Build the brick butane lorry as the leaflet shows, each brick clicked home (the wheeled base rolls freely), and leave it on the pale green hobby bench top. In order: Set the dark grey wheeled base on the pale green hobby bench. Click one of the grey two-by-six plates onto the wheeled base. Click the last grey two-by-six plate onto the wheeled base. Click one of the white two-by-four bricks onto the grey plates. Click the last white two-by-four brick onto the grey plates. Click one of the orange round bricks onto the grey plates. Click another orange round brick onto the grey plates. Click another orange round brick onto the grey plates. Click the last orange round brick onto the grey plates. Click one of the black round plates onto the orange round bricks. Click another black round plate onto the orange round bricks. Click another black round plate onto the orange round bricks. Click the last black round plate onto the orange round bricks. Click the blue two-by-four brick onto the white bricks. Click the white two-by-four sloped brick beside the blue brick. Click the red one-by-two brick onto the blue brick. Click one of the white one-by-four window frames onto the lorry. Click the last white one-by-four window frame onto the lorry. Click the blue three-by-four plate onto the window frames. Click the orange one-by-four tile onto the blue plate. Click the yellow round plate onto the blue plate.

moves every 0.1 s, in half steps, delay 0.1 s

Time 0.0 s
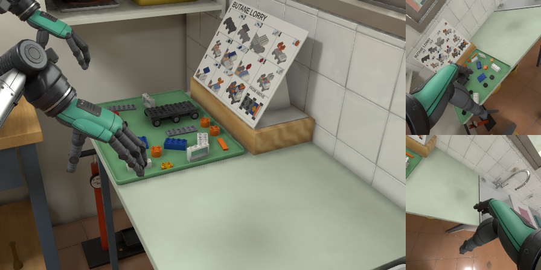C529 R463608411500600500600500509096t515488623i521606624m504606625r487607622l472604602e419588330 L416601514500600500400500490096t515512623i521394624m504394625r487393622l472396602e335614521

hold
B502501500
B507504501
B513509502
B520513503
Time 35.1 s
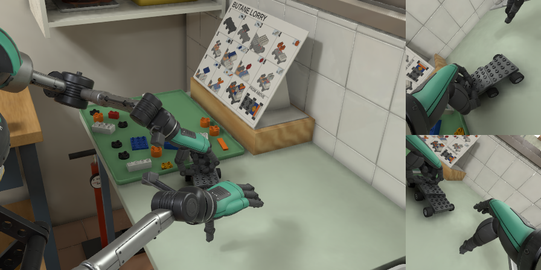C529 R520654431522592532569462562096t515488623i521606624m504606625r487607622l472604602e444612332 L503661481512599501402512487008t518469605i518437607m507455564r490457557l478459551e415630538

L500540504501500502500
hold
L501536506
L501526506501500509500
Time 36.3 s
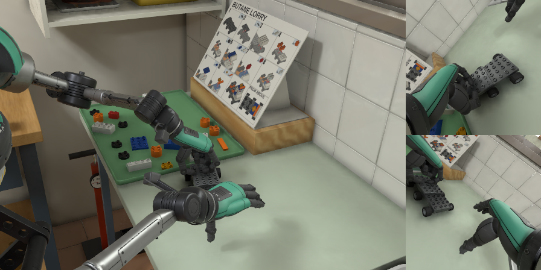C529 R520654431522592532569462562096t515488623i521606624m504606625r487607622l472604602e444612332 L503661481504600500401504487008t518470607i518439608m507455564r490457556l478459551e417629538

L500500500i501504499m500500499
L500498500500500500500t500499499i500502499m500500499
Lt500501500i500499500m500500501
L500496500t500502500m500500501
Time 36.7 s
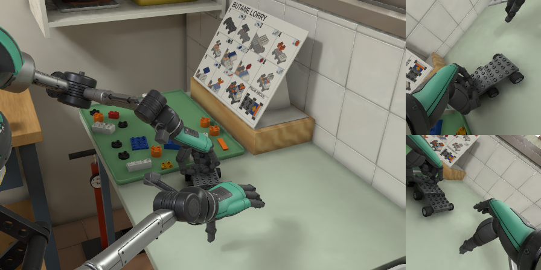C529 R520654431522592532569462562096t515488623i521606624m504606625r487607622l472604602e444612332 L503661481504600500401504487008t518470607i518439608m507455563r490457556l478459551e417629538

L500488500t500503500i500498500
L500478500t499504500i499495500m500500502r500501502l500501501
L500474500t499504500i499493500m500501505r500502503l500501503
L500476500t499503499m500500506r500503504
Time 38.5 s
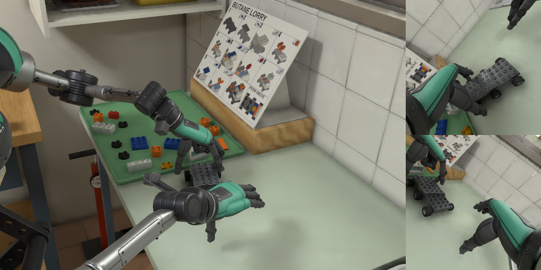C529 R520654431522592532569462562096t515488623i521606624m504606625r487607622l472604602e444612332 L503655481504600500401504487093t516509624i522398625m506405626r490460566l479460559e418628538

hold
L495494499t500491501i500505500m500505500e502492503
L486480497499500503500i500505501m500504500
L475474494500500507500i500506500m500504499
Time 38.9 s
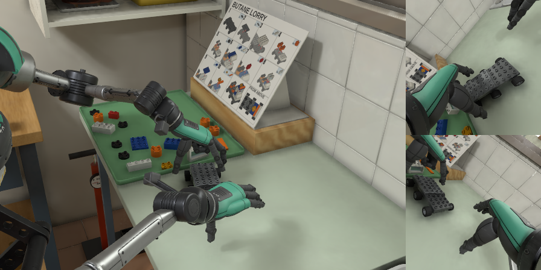C529 R520654431522592532569462562096t515488623i521606624m504606625r487607622l472604602e444612332 L502655481504600500401504487093t515507624i524399625m506399626r490460566l479460560e418627538

L461482493500500512500i500501500
L455498492500500512500t500494501i500503500m500504500r500500499l500500499
L465510493499500510500t500499500i500501500m500501500r500500501l500501500
L481518495t500501500i500502500m500503500
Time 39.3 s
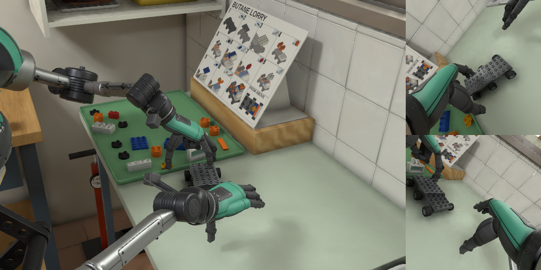C529 R520654431522592532569462562096t515488623i521606624m504606625r487607622l472604602e444612332 L495652480498600500401498487085t515502624i524402625m506401625r490460566l479460559e418626539

L493526500r500500501
L497530499
L497534499
L498538501m500500502
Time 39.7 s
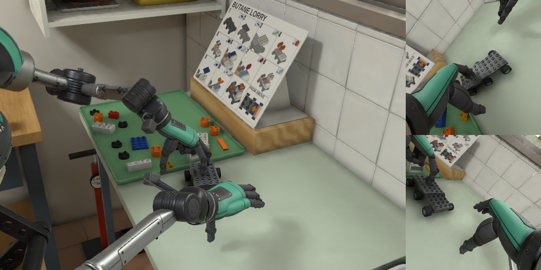C529 R520654431522592532569462562096t515488623i521606624m504606625r487607622l472604602e444612332 L493655479497600499401497487084t515502624i524404625m506403624r490460566l479461560e416628539

L497536502m501501503
L497528502m501502503
L497516502
L499504503m500502504
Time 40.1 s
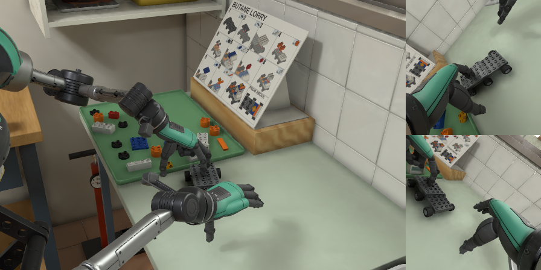C529 R520654431522592532569462562096t515488623i521606624m504606625r487607622l472604602e444612332 L493656479501600500401501487084t515503624i524404625m506403623r490460566l479461560e415628540

L499492503m500501504
L494486501m500501503
L485482498
L482484497m500500499
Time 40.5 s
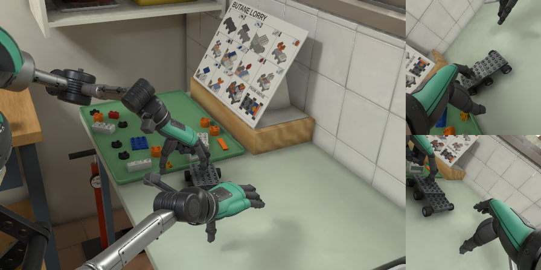C529 R521654431522592532569462562096t515488623i521606624m504606625r487607622l472604602e444612332 L492654479496600500401496487084t515503624i524404625m507404627r490460566l479461560e416627540

L482498497
L486512497m500499498
L493524500e493500504
L498530501
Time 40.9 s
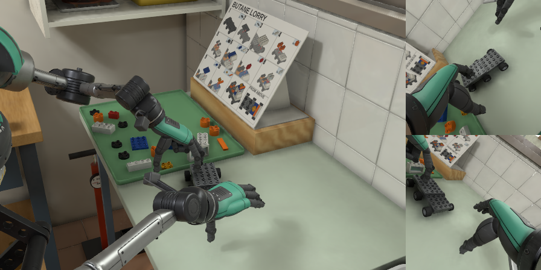C529 R520654431522592532569462562096t515488623i521606624m504606625r487607622l472604602e444612332 L489654478496600500401496487084t515503624i524404625m507404626r490460566l479461560e415628540

L498534501
L497538499
Lm500499502
L499528503m500498503
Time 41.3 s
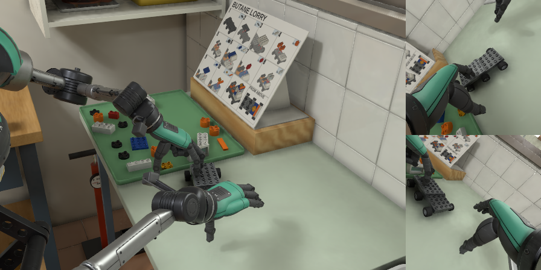C529 R520654431522592532569462562096t515488623i521606624m504606625r487607622l472604602e444612332 L489656478500600500401500487083t515503624i524404625m507405623r490460566l479461560e414628541

L498516504
L498502504m499498504
L498492501m499499503
L500484500m500498503
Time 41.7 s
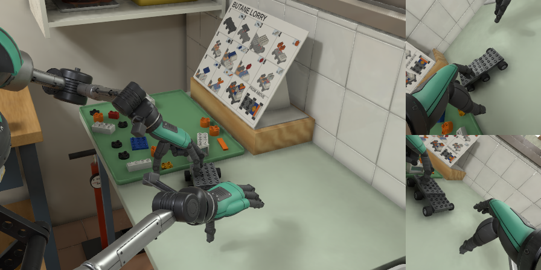C529 R520654431522592532569462562096t515488623i521606624m504606625r487607622l472604602e444612332 L489655478498600500401498487084t515503624i524404625m506404625r490460566l479461560e414628541

L502478499499500505500
L500480500m500500499
L499488498m500501498
L500496500
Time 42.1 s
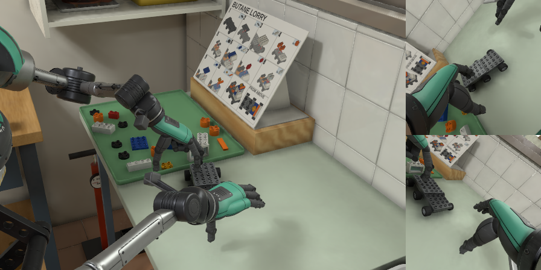C529 R520654431522592532569462562096t515488623i521606624m504606625r487607622l472604602e444612332 L489652478495600500401495487084t515503624i524404625m506403626r490460566l479461560e416627540

hold
hold
hold
L503486510499490503500
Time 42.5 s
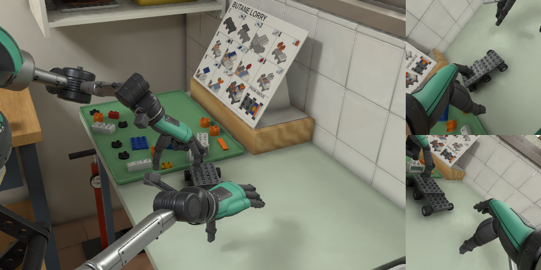C529 R520654431522592531569462562096t515488623i521606624m504606625r487607622l472604602e444612332 L489652478495600499401495487084t515503624i524404625m506403625r490460566l479461560e416627540

L508472521499478505500
L515474537498464508500
L521488550498452508500
L523496558496444509500
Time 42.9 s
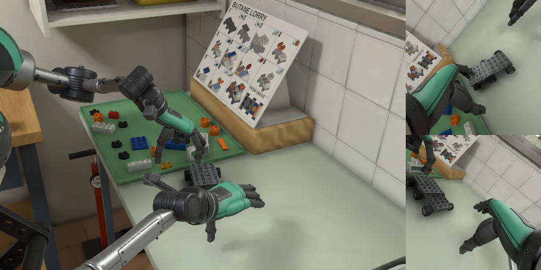C529 R520654431522592532569462562096t515488623i521606624m504606625r487607622l472604602e444612332 L491648484491600497405491469084t515503624i524404625m506403625r490460566l479461560e419625539

L522500561494442510500e515494491
L521500562494442510500e516492493
L520500560494442510500e515494491
L521500559492440510500e514486496
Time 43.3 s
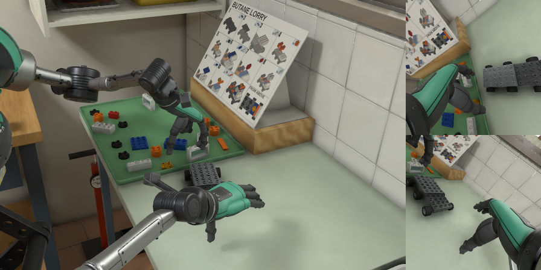C529 R520654431522592531569462562096t515488623i521606624m504606625r487607622l472604602e444612332 L496647496487598488427482434084t515503624i524404625m506403625r490460566l479461560e422624537

L522502561491442508500e512468509
L521500562491442505500e511456519
L519502563490442503500e510452520
L518502561490442503500e507458516
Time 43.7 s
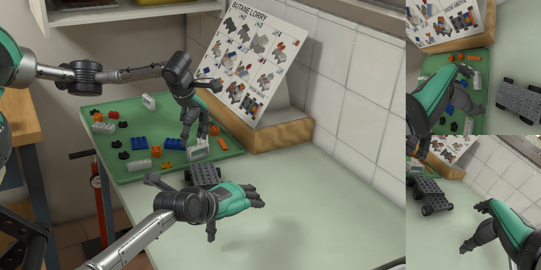C529 R520654431522592531569462562096t515488623i521606624m504606625r487607622l472604602e444612332 L500648509490596476462474411084t515503624i524404625m506403625r490460566l479461560e424617540

L519506559489446502500e507464512
L514514547491456501500e503482505
L510520536494466501500
L504526519497482499500
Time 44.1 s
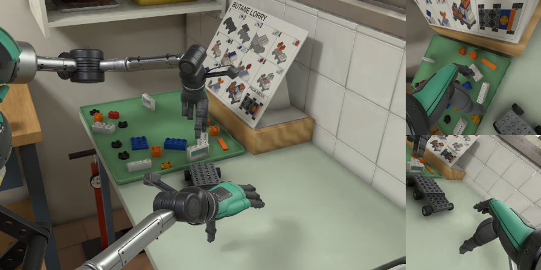C529 R520654431522592532569462562096t515488623i521606624m504606625r487607622l472604602e444612332 L504649518498594467493467406084t515503624i524404625m506403625r490460566l479461560e425612541

L501528506
L500518500500500500500
hold
hold
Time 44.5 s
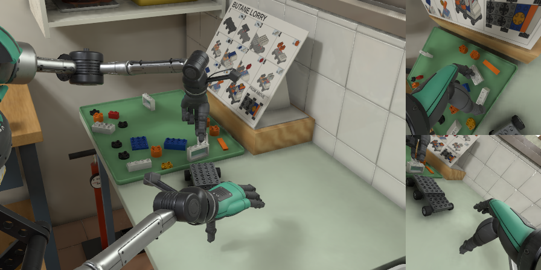C529 R520654431522592531569462562096t515488623i521606624m504606625r487607622l472604602e444612332 L504654521500594466501466406084t515503624i524404625m506403625r490460566l479461560e425614541

hold
L497504502
L496510505
L498512504
L498508504
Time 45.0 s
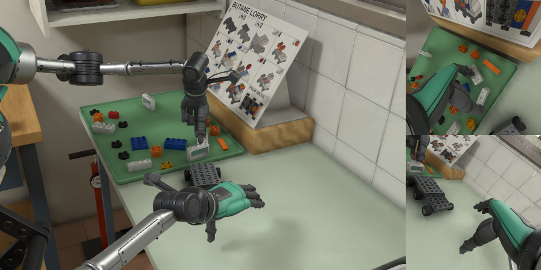C529 R520654431522592532569462562096t515488623i521606624m504606625r487607622l472604602e444612332 L504656521500594466501466406084t515503624i524404625m506403625r490460566l479461560e424614541

L493504511
L487502517
L488494514
L495486508i500498500
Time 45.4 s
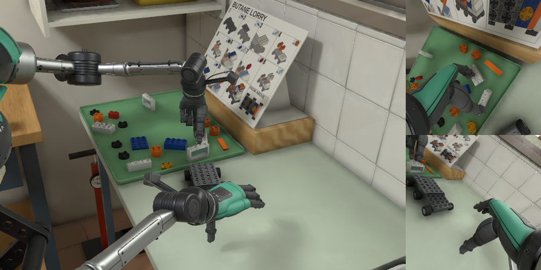C529 R520654431522592532569462562096t515488623i521606624m504606625r487607622l472604602e444612332 L502656523500594466501466406083t515503624i524405626m506404625r490460566l479461560e422614543

L499486503
hold
Li500501500
hold
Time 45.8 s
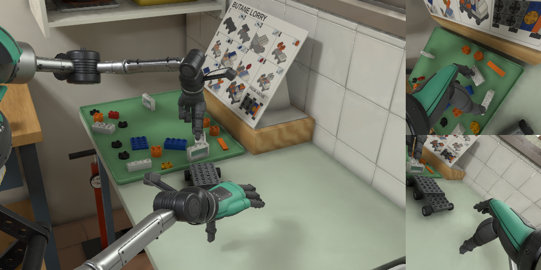C529 R520654431522592532569462562096t515488623i521606624m504606625r487607622l472604602e444612332 L502654524500594466501466406084t515503624i524403626m506404625r490460566l479461560e422614543

L500498500502500499500
L502488508512498500500
L505478520522498501500
L509486534538498501500
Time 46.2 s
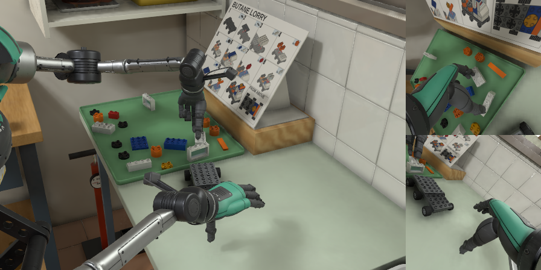C529 R520654431522592531569462562096t515488623i521606624m504606625r487607622l472604602e444612332 L502653526500596471502471404084t515503624i524404626m506403625r490460566l479461560e422613543

L509506543547498500500
L507528535539498500500
L505544520523498500500
L501546509
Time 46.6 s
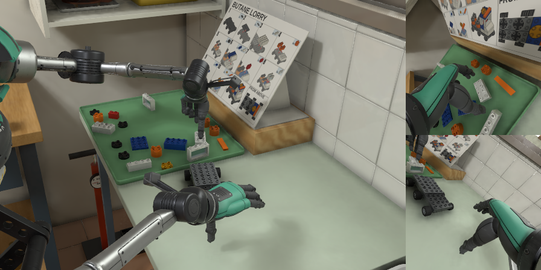C529 R520654431522592531569462562096t515488623i521606624m504606625r487607622l472604602e444612332 L504656534500600497503497400084t515503624i524404626m506403625r490460566l479461560e425612541

L499536503504500500500
L500520500e500500500
hold
hold
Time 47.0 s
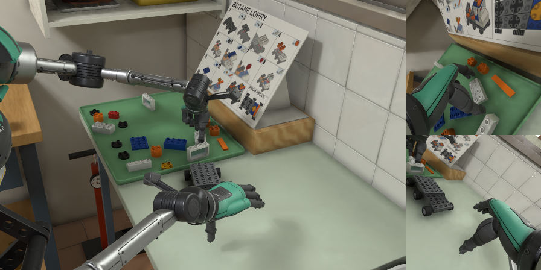C529 R520654431522592532569462562096t515488623i521606624m504606625r487607622l472604602e444612332 L504662535500600501504501400084t515503624i524404626m506403625r490460566l479461560e426614540

hold
L499506498t500497500i500502500m500503500
L499512498t500495500i500504500m500505500
Lt500495500i500504500m500505500
L500502500t500495500i500504500m500505500
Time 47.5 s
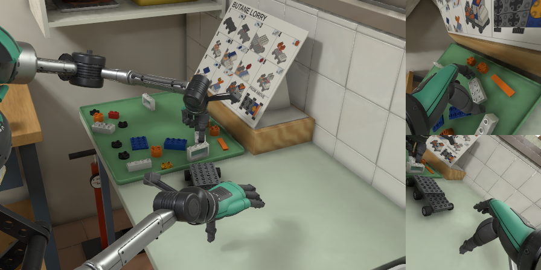C529 R520654431522592532569462562096t515488623i521606624m504606625r487607622l472604602e444612332 L504664535500600500504500400077t515499624i524407625m506407625r490460566l479461560e425615539

Lt500495500i500505500m500505500
Lt500495500m500505500
Lt500495500i500505500m500505500
Lt500496500i500505500m500505500
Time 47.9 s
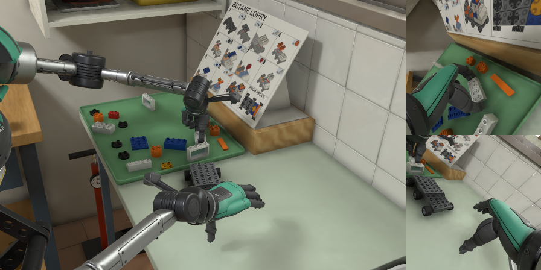C529 R520654431522592532569462562096t515488623i521606624m504606625r487607622l472604602e444612332 L504664535500600500504500400066t515493624i524412625m506413625r490460566l479461560e425615539

Lt500496500i500505500m500505500
Lt500501500i500505500m501500500
Lt500493500i500502500m500502500r500500499
Lt501479498i499508499m500509498r500500497l500499498
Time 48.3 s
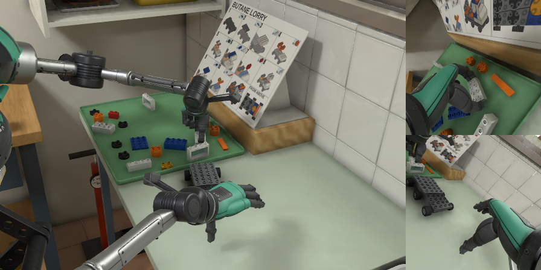C529 R520654431522592531569462562096t515488623i521606624m504606625r487607622l472604602e444612332 L504664535500600500504500400062t515493624i524417626m507416625r490460566l479461560e425615540

Lt502466494i499514499m499515497l501500497
Lt502465493i498517498m499517496r500500497l501499497
L500496500t502464492i498519498m500519496r500500497l501499497
L499478498m500519496r500500497
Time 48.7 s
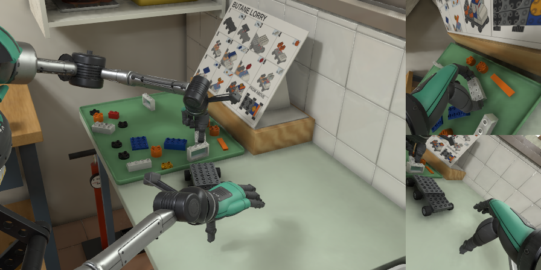C529 R520654431522592532569462562096t515488623i521606624m504606625r487607622l472604602e444612332 L504664535500600500504500400058t515489624i523416625m506416625r490460563l479461557e426615540

L500458493500504500500r500500497l500500498
L502444473500516500500t503464492r500500497l500500498
L504440449498530501500
L505452422500544500500r500499497l500499498
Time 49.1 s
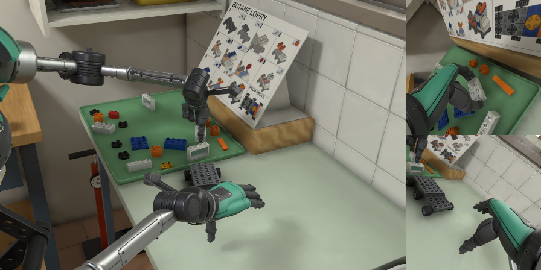C529 R520654431522592531569462562096t515488623i521606624m504606625r487607622l472604602e444612332 L505655531500600500496500400058t515489625i523417625m506417625r490460559l479460554e426612540

L505472406500554500500
L507488398500560500500e507496496
L507494398498560501500r500499499l500499499e510494494
L507498398498560501500
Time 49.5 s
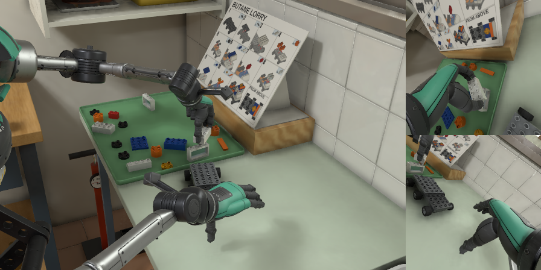C529 R520654431522592532569462562096t515488623i521606624m504606625r487607622l472604602e444612332 L506650514500600500463501407058t515489625i523417625m506417625r490459557l478459552e427611540

L507498398498560501500
L508496400498562501500r499499499l500500499
L507496398500562500500
L506498401499560498500e517496481
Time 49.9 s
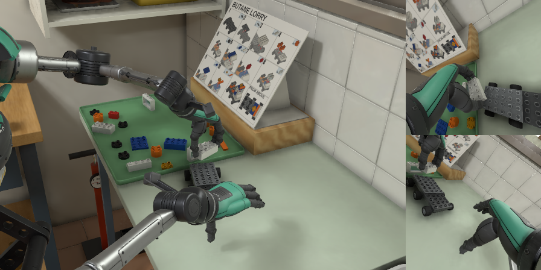C529 R520654431522592532569462562096t515488623i521606624m504606625r487607622l472604602e444612332 L508649490499600500423500436058t515489625i523417625m506417625r490458556l478458551e431611536

L506498401497558499500e518496480
L506502408498554501500e517500478
L506510420498548501500e514506477
L505520446497532499500e507508484
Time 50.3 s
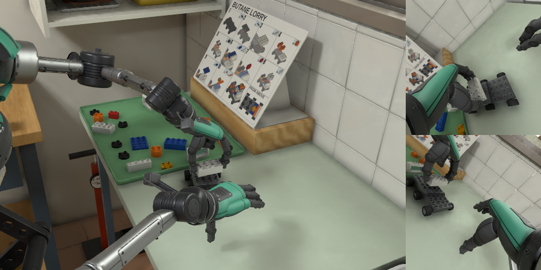C529 R520654431522592531569462562096t515488623i521606624m504606625r487607622l472604602e444612332 L509650470499600501404499472058t515489625i523417625m506417625r489458556l478458551e435611531

L501528474499516498500
L499524494
L500514500
L501506502
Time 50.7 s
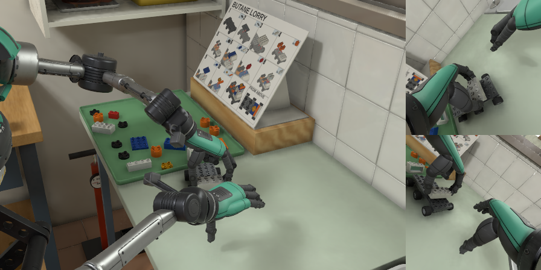C529 R520654431522592531569462562096t515488623i521606624m504606625r487607622l472604602e444612332 L509654465500600500401500483058t515489625i523417625m506417625r489458556l478458551e435613530

hold
hold
hold
L499500503498500501500
L499502505496502500500
